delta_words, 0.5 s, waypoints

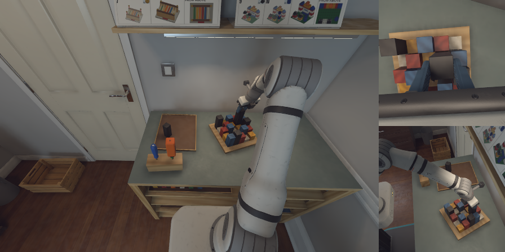R 321 572 686, -10 95 29, 95 0 32, 36. Base. Camera 755, 0 72 69, 100 0 0

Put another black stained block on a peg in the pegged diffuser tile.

R down 37 away 1 tipaway 0 close 8 B500500500
